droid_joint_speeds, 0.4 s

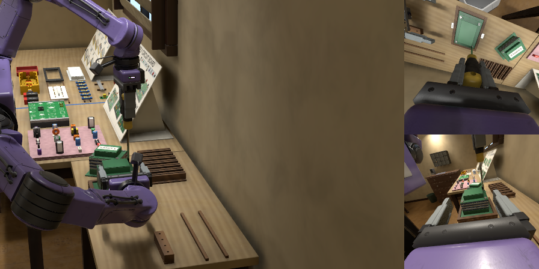R joints 82 76 68 122 22 -52 68, 379 -99 922, 2 100 0, 100 -2 0, 94. L joints 158 8 42 103 0 -78 75, 424 42 1034, 0 0 -100, -10 99 0, 32. Torso joints 677. Base. Camera 120 -1618 1591, 28 90 -35, 96 -29 2

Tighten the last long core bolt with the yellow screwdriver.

[0.00, 0.00, 0.00, 0.00, 0.00, 0.00, 0.00, 0.00, -0.25, 0.24, 0.28, 0.00, -0.33, -0.18, -0.88, 1.00, -0.001, 0.000, 0.000, 0.000]
